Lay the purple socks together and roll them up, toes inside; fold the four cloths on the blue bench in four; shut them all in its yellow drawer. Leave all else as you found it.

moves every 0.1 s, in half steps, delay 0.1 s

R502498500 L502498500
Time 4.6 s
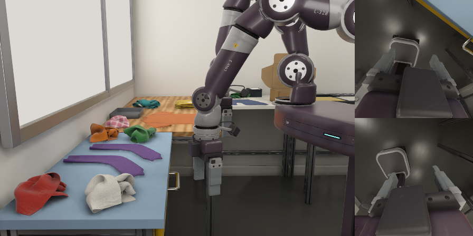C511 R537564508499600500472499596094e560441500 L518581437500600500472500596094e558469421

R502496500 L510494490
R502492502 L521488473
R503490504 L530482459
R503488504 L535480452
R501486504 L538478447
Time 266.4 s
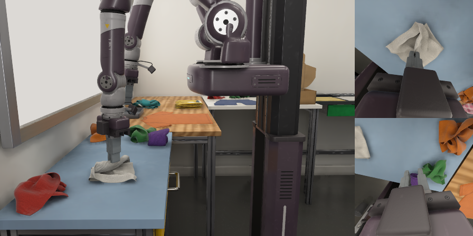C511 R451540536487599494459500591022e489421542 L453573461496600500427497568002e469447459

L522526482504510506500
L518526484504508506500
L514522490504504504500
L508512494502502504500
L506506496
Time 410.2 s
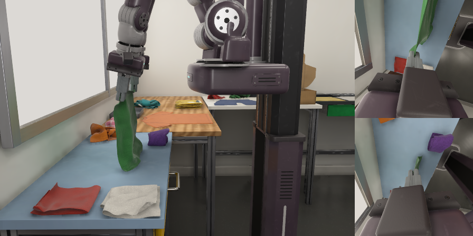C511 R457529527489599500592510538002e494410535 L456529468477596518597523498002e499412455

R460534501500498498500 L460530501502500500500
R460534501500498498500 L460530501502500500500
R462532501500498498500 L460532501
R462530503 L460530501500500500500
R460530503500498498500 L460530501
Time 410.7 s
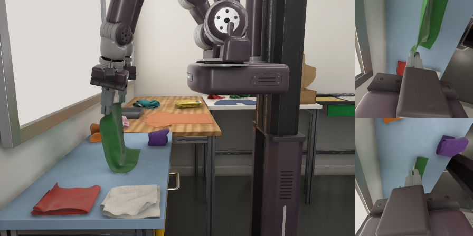C511 R445539527492600500592507539002e481420534 L445539469479596519598522498002e486421455

R460532501 L458530501502500502500
R460532501500498498500 L458530501
R462530501 L460530501
R460530501500498500500 L460530501
R460532501500498498500 L458530501500500504500
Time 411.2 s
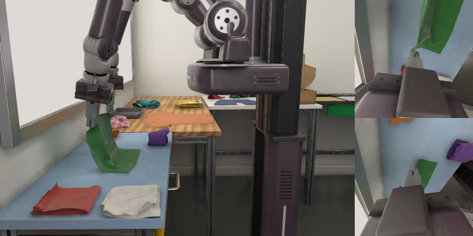C511 R434548527495600500591505541002e472430534 L433548469479596520598522498002e476430455

R460532503500498498500 L458530501
R462530503500498498500 L460526501
R470522500 L468520500502500502500
R480514500 L478514500
R492506500 L490506498
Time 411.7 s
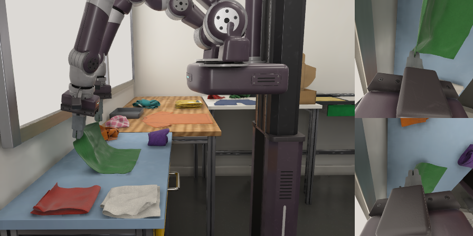C511 R424555527497600500591503542002e465440534 L423555469478595521597523498002e468438455

hold
hold
hold
R514500500500498498500 L516498500500500496500
R530500500500496496500 L530500500500500492500
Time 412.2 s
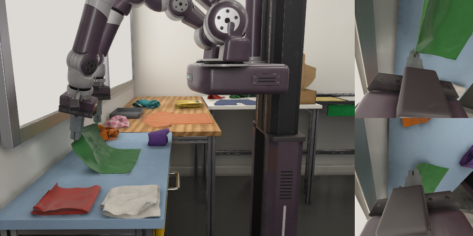C511 R425556527497600500590503543002e465440534 L424555469479595521597522498002e468438455

R544502497500494496500 L542504499500500488500
R554508497500494496500 L550510497500500486500
R554514497500494494500 L552518497500500484500
R550522497500492494500 L550524497498500484500
R546528497500492494500 L544530497498500486500
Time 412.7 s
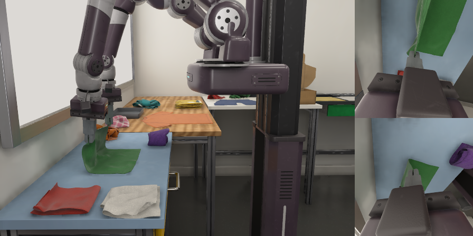C511 R438559526501600500588499548002e467439532 L436559468491597520600510498002e467438455

R544532497500492494500 L540534497498500488500
R544534497500492496500 L538534497498500488500
R544536499500492496500 L538532499498500490500
R540536499500494494500 L538534499500500490500
R538534499500494494500 L536534499500500490500
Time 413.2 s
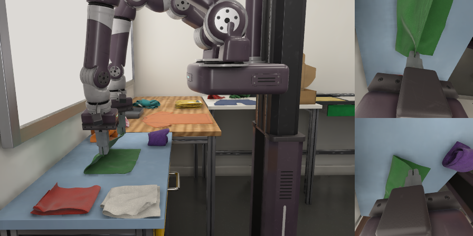C511 R449569526506600500584494554002e465445530 L446569468501598519600499498002e463445455

R530526500500496496500 L528528500500500492500
R524518500500498496500 L520518500
R512508500 L512508500
R504502500e496504500 Le506504498
hold
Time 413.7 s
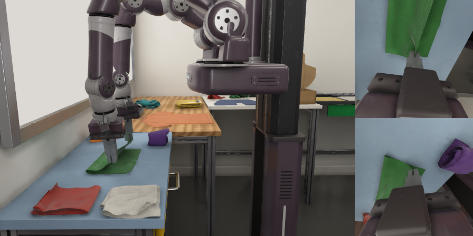C511 R453574525509600500583492556002e464449529 L450574467505598519600496498002e463450455

R502498502500498500500 L504498500500500498500
hold
R502498500
hold
hold
L502498500
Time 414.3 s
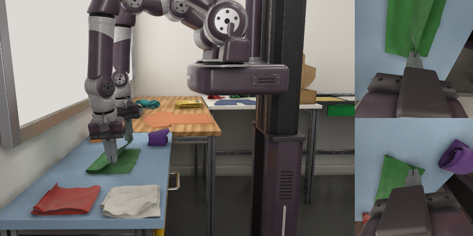C511 R454574525509600500582492557002e464449529 L450574467505598519600495498002e463450455

R504502502 L504500500
R508506500 L508506500
R510510500 L510510500500500498500
R514514500 L514514500
R516516500498502500500 L516516500500500498500
R518516500 L516516498500498498500
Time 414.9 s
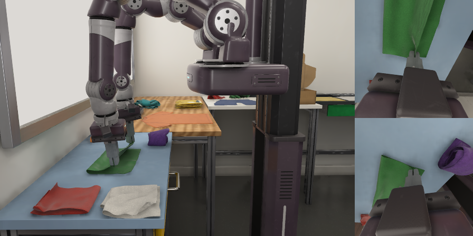C511 R456577525509600500582492556002e463451528 L452577467507598519600494498002e463453455

R514514500 L516514498500498496500
R512510500 L512510500500500498500
R508506500 L508506500
R506502500500500502500
hold
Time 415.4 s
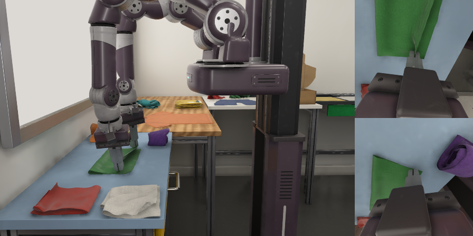C511 R458580525509600500583493556002e463454528 L455580467508598519600492499002e462455455

hold
hold
R502498500500500500520 L502498502500500500520
hold
hold
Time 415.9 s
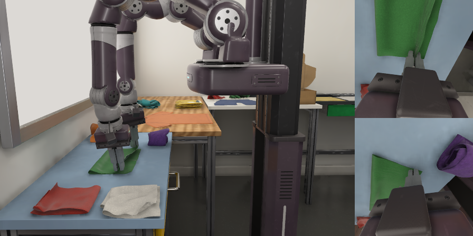C511 R459580525508600500583493556022e464454528 L455580467508598519600492499022e462455455

hold
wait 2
R502492502 L502492498
R502482506 L504482492
R502468508 L504472486502500502500
R500456508500498504500 L502464480504500506500
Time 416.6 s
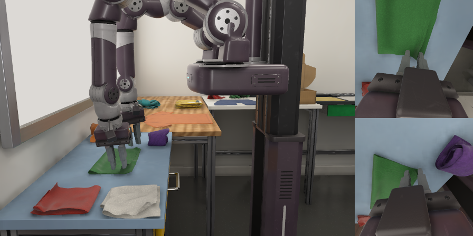C511 R458576526508600499583494556022e464450529 L455576465508598520600492499022e463452453

R494454502500496508500 L498460476504500510500
R486460490500496508500 L496462474504500512500
R480468478500494504500 L492464474504500512500
R476476468500494502500 L484464474504500514500
R471482462500494504500 L480464474506500514500
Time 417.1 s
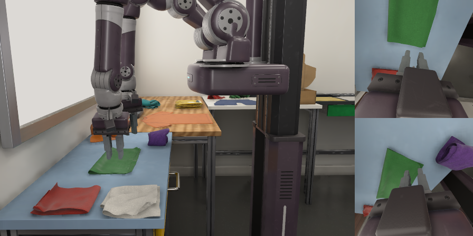C511 R454566522503600500580498560022e468441527 L453566458497597524600504499022e472443446

R471482462500494504500 L480464474506502514500
R476484468500494502500 L484468478504502512500
R484488476500496502500 L488476486502500508500
R490492486 L494486492502500506500
L498494496
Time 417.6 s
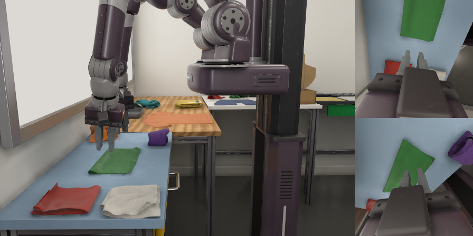C511 R448563514501600500578499563022e469440522 L448559453488595527599513498022e477439441

hold
R502498502
hold
R502504494500498500540 L502498502
R502512482500496500540
R502522470500496500540
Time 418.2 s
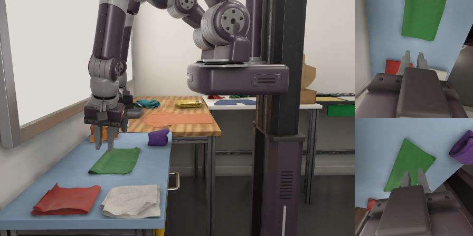C511 R448563513501600500577499563023e469440522 L448559453487595528599514498022e477439441

R501530460500494502516
R501534454498492502500
R503536452498492500500
R503540456498494500500 L502498502
R501544464500496502500
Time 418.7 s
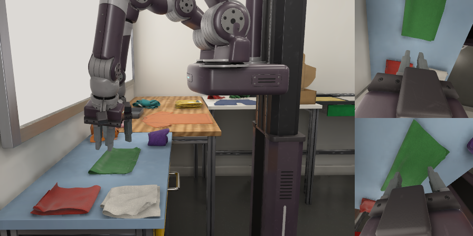C511 R448573501501600500573499568070e469451511 L448559453487595528599514498022e477439441

R502540474500496502500
R502532486
R502520496
R502508500
hold
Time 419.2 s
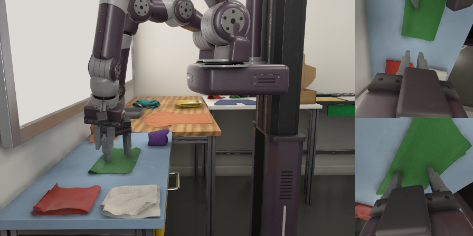C511 R448582496500600500572500570070e468459508 L448559453487595528599514498022e477438441

hold
hold
R502500502
R502502502
hold
R502500502
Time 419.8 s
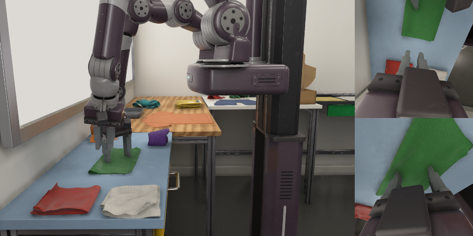C511 R448582496500600500572500570070e468459508 L448559453487595528599514498022e477439441

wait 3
R500498502500492500500
R500498502500482500500
R500500502498474500500
R500500504498468500500
R500498504500466500500
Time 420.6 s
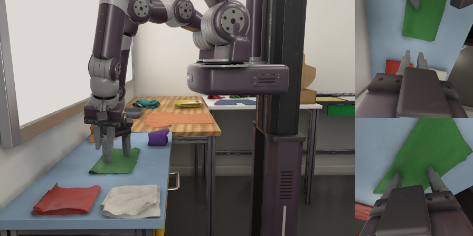C511 R448582496500600500563500578070e468459508 L448559453487595528599514498022e477439441

R498498504500466500500
R498500502500466500500
R500500502500466500500
R500498502500466500500
R500498504500466500500
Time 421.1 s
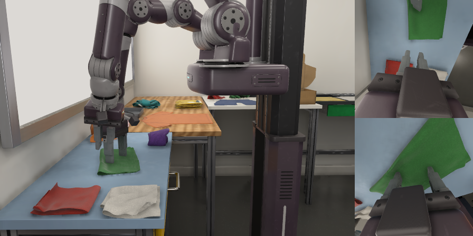C511 R447582496500600500531500595070e468459508 L448559453487595528599514498022e477439441

R500498504500466500500
R500500504500466498500
R498500502500468498500
R498498502500468500500
R500498504500466500500
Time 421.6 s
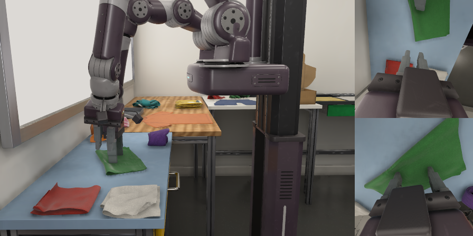C511 R446582497501600500500500600070e467460509 L448559453487595528599514498022e477439441

R500498504500464500500
R498500502500466500500
R498500502498466500500
R500498504498466500500
R500498504500468500500
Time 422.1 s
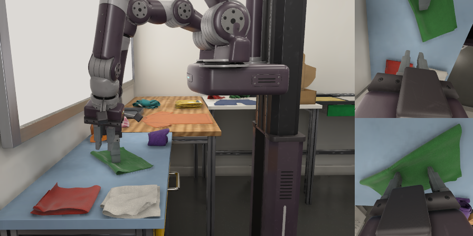C511 R445582497501600500467501594070e467460510 L448559453487595528599514498022e477439441

R498500502500468500500
R498500502500466500500
R500498504500466500500
R500498504500466500500
R500498502500474500500
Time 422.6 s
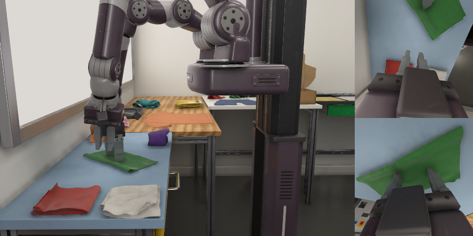C511 R445582498501600500439500579070e467460510 L448559453487595528599514498022e477439441

R500500502500484500500
R500500502500492500500
hold
hold
hold
R502498502498498500500
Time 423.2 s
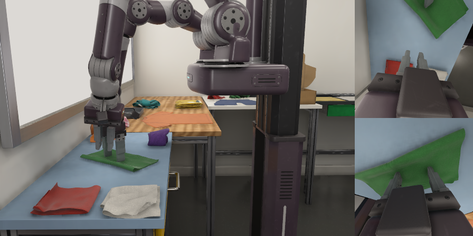C511 R445582498501600501431500572070e467460510 L448559453487595528599514498022e477439441

R502500502498492500500
R500500502500486500500
R500500502500480500500
R500500500498476500500
R500500502498474500500
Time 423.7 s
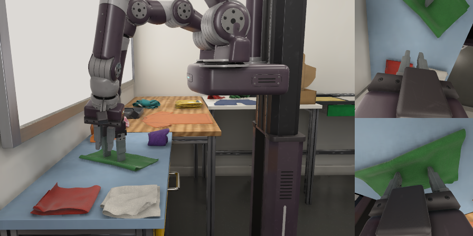C511 R444582498501600500423500563070e466460510 L448559453487595528599514498022e477439441

R500502502500474500500
R500500502500474500500
R502500502498474500500
R500500502498472500500
R500500502500472500500
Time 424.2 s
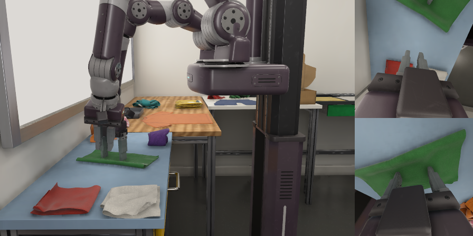C511 R444582498500600500411500545070e466460511 L448559453487595528599514498022e477439441

R500502500500472500500
R502500500498474500500
R502500502498480500500
R502502502500486500500
hold
